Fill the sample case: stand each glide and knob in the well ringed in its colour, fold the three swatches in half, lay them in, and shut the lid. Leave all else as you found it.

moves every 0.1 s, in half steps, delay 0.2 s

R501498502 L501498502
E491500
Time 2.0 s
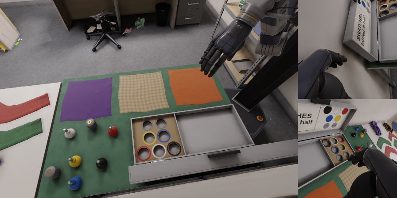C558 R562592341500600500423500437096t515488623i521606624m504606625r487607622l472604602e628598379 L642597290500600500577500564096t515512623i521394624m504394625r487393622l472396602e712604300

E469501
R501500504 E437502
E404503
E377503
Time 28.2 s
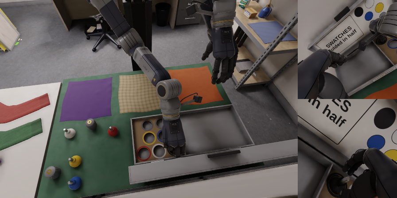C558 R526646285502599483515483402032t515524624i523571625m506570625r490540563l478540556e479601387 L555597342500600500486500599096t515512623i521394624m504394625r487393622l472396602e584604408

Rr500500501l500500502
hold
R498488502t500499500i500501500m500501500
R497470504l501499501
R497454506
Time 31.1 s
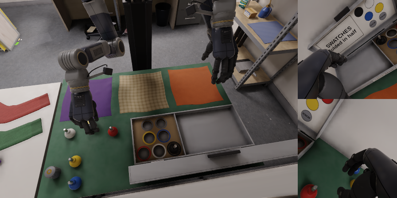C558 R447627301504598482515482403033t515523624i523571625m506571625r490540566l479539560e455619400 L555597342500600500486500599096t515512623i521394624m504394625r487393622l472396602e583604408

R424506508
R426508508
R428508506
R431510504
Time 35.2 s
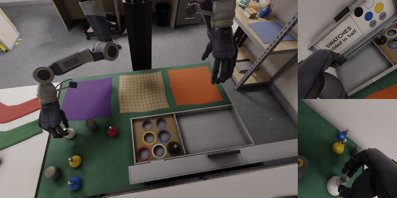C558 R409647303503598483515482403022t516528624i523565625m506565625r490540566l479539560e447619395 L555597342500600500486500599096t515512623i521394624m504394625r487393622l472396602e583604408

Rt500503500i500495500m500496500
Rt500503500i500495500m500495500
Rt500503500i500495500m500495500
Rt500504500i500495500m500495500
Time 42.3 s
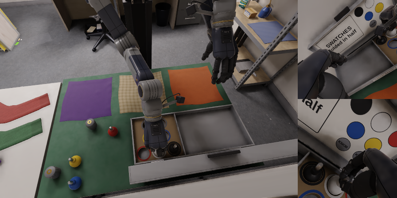C558 R510644283502599483515483403001t515537624i524552625m506553625r490543556l478542551e474606389 L555597342500600500486500599096t515512623i521394624m504394625r487393622l472396602e583604408

R498510502
hold
R498502502
hold
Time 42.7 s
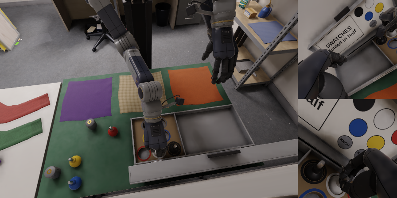C558 R510646283502599483515483403001t515537624i524552625m506553625r490543556l478542551e474606389 L555597342500600500486500599096t515512623i521394624m504394625r487393622l472396602e583604408

hold
Rt500507497i498496498m500496498
Rt500502499i499499499m500499499
Rt500499500i500501500m500501500
Rt500498500i501502500m500502500
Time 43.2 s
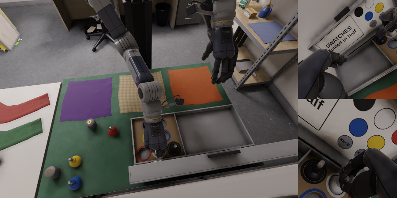C558 R510646283502599483515483403002t515536624i524553625m506554625r490543556l478542551e474606389 L555597342500600500486500599096t515512623i521394624m504394625r487393622l472396602e583604408

Rt500497500i500503500m500503500
Rt500496500i500504500m500504500
Rt500488501i501515500m500515500r500499502l501498503
Rt500491501i500516500m500514500r500498506l500499503
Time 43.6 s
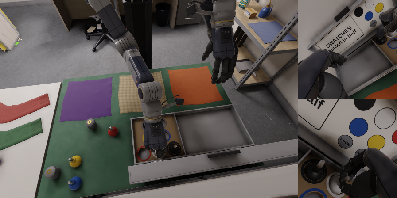C558 R510646283502599483515483403008t515534624i524556625m506557625r490543556l478542551e474606389 L555597342500600500486500599096t515512623i521394624m504394625r487393622l472396602e583604408

Ri499510500m500509500r500499504l500499504
Rt500498500i499502500
Rm501500500r500500502
Rl501498503
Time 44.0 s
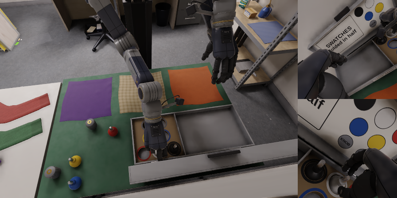C558 R510646283502599483515483403031t515525625i524571625m506571625r490541561l478541555e474606389 L555597342500600500486500599096t515512623i521394624m504394625r487393622l472396602e583604408

Rr500500502l501498503
Rr500500502l501499503
Rr500500502
Rr500500502
hold
R498496502t500499500i500501500r500499501
R497478504
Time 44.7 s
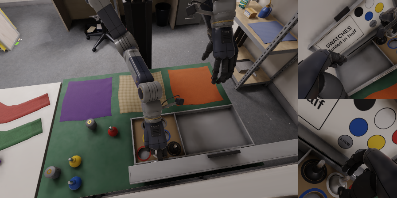C558 R510646283502599483515483403031t515524624i524570625m507571625r490541565l479539559e474606389 L555597342500600500486500599096t515512623i521394624m504394625r487393622l472396602e583604408

R497460504t500499500
R495450507
R486448510e509496505
R463452517
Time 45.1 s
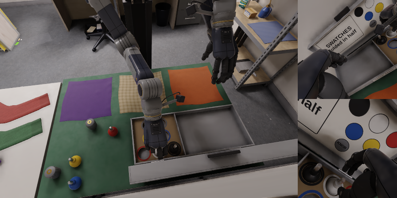C558 R509639284502599483515483403033t515523624i524571625m507571625r490540566l479539559e474606389 L555597342500600500486500599096t515512623i521394624m504394625r487393622l472396602e583604408

R440460524
R425474528498500498500
R421484529
R423492530
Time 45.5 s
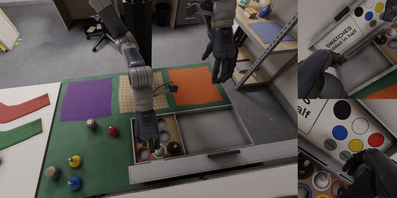C558 R499631288503598482515482403033t515523624i524571625m507571625r490540566l479539559e472610394 L555597342500600500486500599096t515512623i521394624m504394625r487393622l472396602e583604408

R427498530
R429500530
R427500530
R427500530
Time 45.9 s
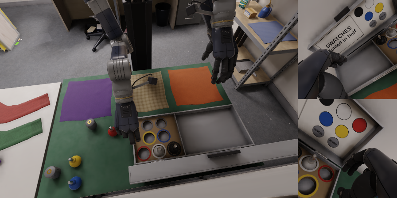C558 R483630294503598482515482403033t515523624i524571625m507571625r490540566l479539559e464615399 L555597342500600500486500599096t515512623i521394624m504394625r487393622l472396602e583604408

R431502531
R433502529
R440506528
R450516523
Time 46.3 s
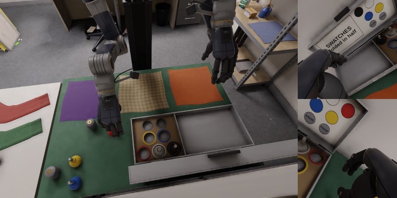C558 R469630300503598482515482403033t515523624i524571625m507571625r490540566l479539559e459619403 L555597342500600500486500599096t515512623i521394624m504394625r487393622l472396602e583604408

R461526519
R472528512
R482524510
R491514507
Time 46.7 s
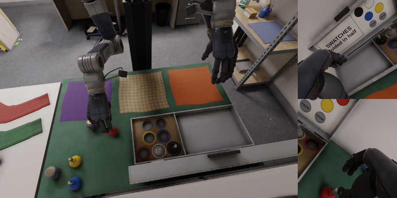C558 R459635304503598482515482403033t515523624i524571625m507571625r490540566l479539559e452622409 L555597342500600500486500599096t515512623i521394624m504394625r487393622l472396602e583604408

hold
hold
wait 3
R502500502
hold
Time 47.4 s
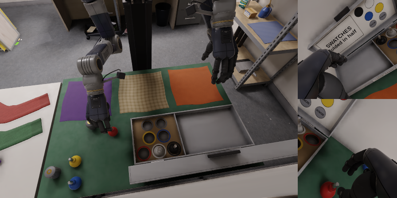C558 R458637305503598482515482403033t515523624i524571625m507571625r490540566l479539559e451622410 L555597342500600500486500599096t515512623i521394624m504394625r487393622l472396602e583604408

hold
hold
R498506500
R498516500
R498526502500502500500
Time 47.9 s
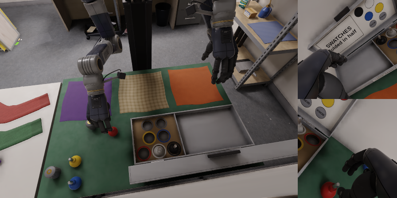C558 R458637305503598482515482403033t515523624i524571625m507571625r490540566l479539559e451622410 L555597342500600500486500599096t515512623i521394624m504394625r487393622l472396602e583604408

R498530502
R498530500500500502500
R500526500
R500518502
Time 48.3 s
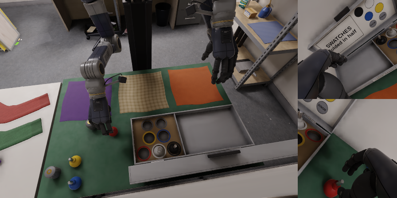C558 R458643305503598483515483403033t515523624i524571625m507571625r490540566l479539559e449622412 L555597342500600500486500599096t515512623i521394624m504394625r487393622l472396602e583604408

R500512502
hold
hold
hold
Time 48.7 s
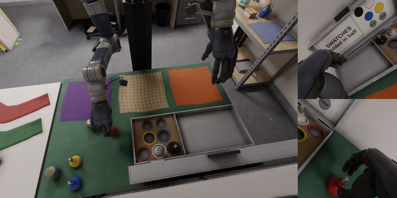C558 R458647305502598483515483403033t515523624i524571625m507571625r490540566l479539559e448623413 L555597342500600500486500599096t515512623i521394624m504394625r487393622l472396602e583604408

Rt500505500i500495500m500495500
hold
Rt500505500i500495500m500495500
Rt500504500i500495500m500495500
Rt500504500i500495500m500495500
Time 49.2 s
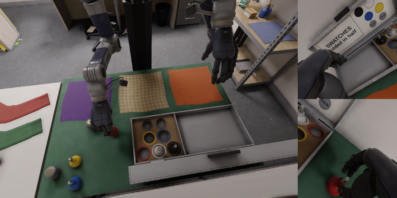C558 R458647305502598483515482403023t515528624i524566625m507566625r490540566l479539559e448623413 L555597342500600500486500599096t515512623i521394624m504394625r487393622l472396602e583604408

Rt500504500i500495500m500495500
Rt500504500i500495500m500495500
Rt500504500i500495500m500495500
Rt500505500i500495500m500495500
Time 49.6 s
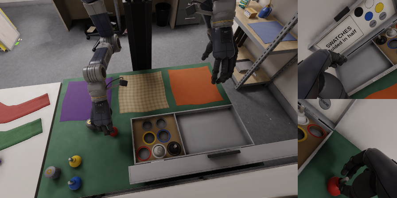C558 R458647305502598483515482403013t515532624i524560625m507560625r490540566l479539559e448623413 L555597342500600500486500599096t515512623i521394624m504394625r487393622l472396602e583604408

Rt500505500i500495500m500495500
Rt500500499i500495500m500495500
Rt500503499i500499499m499499499
Rt501508498i499498499m499498498r500500499l500500499
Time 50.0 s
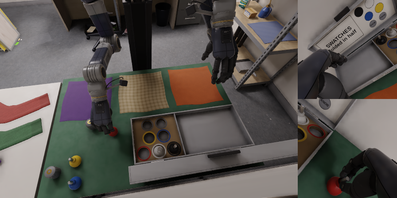C558 R458647305502598483515482403005t515535625i524554626m507555626r490540566l479539559e448623413 L555597342500600500486500599096t515512623i521394624m504394625r487393622l472396602e583604408

R498500502t501514496i499497498m499497497r500500497l501500497
Ri499495498m500495497
Rt500507498i499496499m500496499r500500497l501501497
Rr500500497
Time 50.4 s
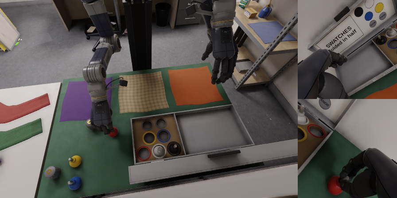C558 R458647305502598483515483403002t515538624i524555625m506554625r490540564l479539557e448623413 L555597342500600500486500599096t515512623i521394624m504394625r487393622l472396602e583604408

Ri498496498l500500498
Rr500500497l500500498
R500490502
R499476504m500497498r500501497l500501498
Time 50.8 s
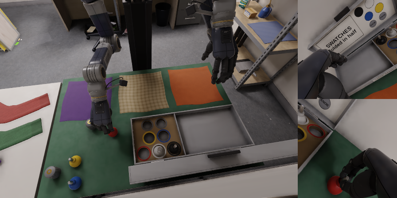C558 R458647305502598483515482403003t515537624i524555625m506554625r490540561l479539555e448623413 L555597342500600500486500599096t515512623i521394624m504394625r487393622l472396602e583604408

R499460504e518496486
R504446501
R515442492r500501499l500501499
R527446480502500500500
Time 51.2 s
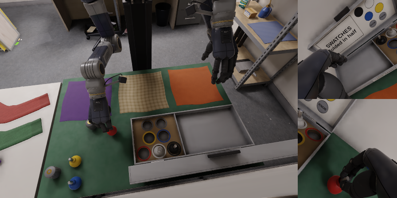C558 R458641305502598483515482403003t515537624i523555625m506554625r490541558l478540552e450622412 L555597342500600500486500599096t515512623i521394624m504394625r487393622l472396602e583604408

R538456471
R545474470r500501499
R549490470
R551496467
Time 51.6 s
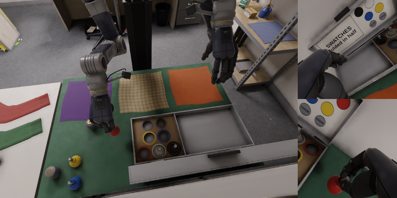C558 R465631300502599484515483403003t515537624i523555625m506554625r490542557l478541552e457619404 L555597342500600500486500599096t515512623i521394624m504394625r487393622l472396602e584604408

R553498465
R555500465
R555500465t500509497
R553500467r499501499
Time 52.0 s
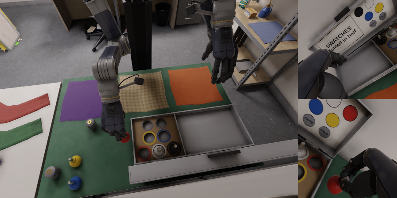C558 R478631291502599484515484402003t515537624i523555625m506554625r490542556l478541552e464614396 L555597342500600500486500599096t515512623i521394624m504394625r487393622l472396602e584604408

R549504470t500510496i499495498m500496498
R542512474m500495498
R534522476l500501499
R525532481
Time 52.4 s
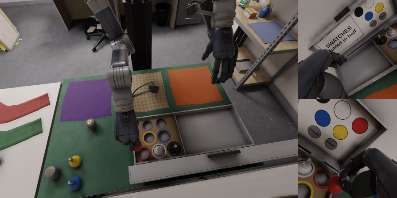C558 R489632284502599484515484402002t515537624i523555625m507554625r489543556l478541551e469610391 L555597342500600500486500599096t515512623i521394624m504394625r487393622l472396602e584604408

R518534488
R513528492
R507516495
R502506500
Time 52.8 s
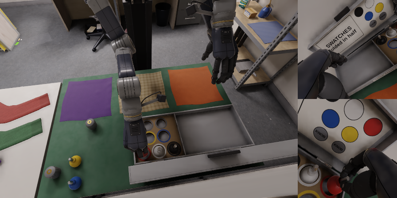C558 R494639281502599484515484402002t515537624i523554625m507554625r489543556l478542551e470609389 L555597342500600500486500599096t515512623i521394624m504394625r487393622l472396602e584604408

hold
hold
hold
R498500502
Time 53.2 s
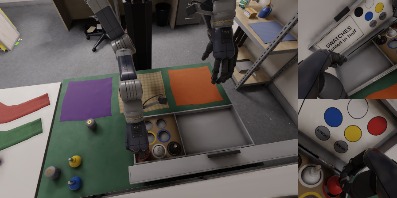C558 R494640280502599483515483403002t515537624i523554625m507554625r489543556l478542551e470609389 L555597342500600500486500599096t515512623i521394624m504394625r487393622l472396602e584604408

R495504503
R495508503
R495508503
R497508504
R498508502
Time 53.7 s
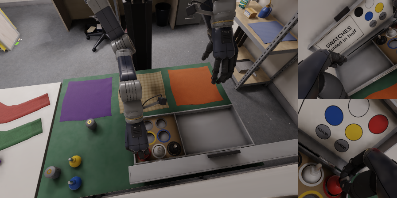C558 R494642281502599483515483403002t515537624i523554625m507554625r489543556l478542551e469609389 L555597342500600500486500599096t515512623i521394624m504394625r487393622l472396602e584604408

R498510502
R498510502
R498510502
R498508502
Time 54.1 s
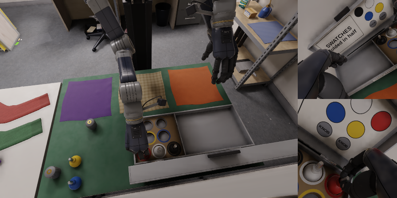C558 R494644281502599484515483403002t515537624i523554625m507554625r489543556l478542551e469609390 L555597342500600500486500599096t515512623i521394624m504394625r487393622l472396602e584604408

R498506502
hold
hold
R500500502t500508498i499496499m499496498
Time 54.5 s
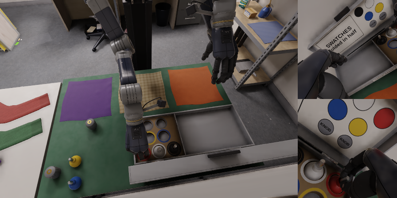C558 R494646281502599483515483403002t515537624i523554625m507554625r489543556l478542551e469610390 L555597342500600500486500599096t515512623i521394624m504394625r487393622l472396602e584604408

Rt500503499i500499499m500499499
Rt500499500i500501500m500501500
Rt500498500i500502500m501502500
Rt500497500i500503500m500503500
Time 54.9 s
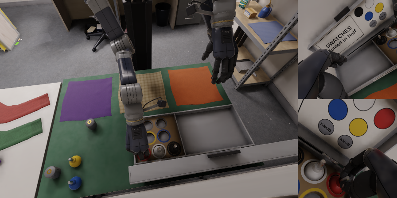C558 R494646281502599483515483403003t515537624i524555625m506555625r489543556l478542551e469610390 L555597342500600500486500599096t515512623i521394624m504394625r487393622l472396602e584604408

Rt500496500i500504500m500504500
Rt500489500i501513500m500515500r500498504l501498503
Ri500512500m500513500r500499504l501497505
Ri500508500m500508500r500498507l500499503
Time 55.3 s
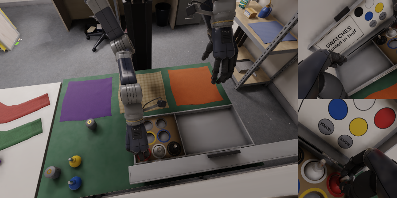C558 R494646281502599483515483403012t515533624i524560625m507559625r489543556l478542551e469610390 L555597342500600500486500599096t515512623i521394624m504394625r487393622l472396602e584604408

Rr500500504l501498503
R498498502r500500503l501498503
Rr500500502l501499503e506496501
Rr500500502
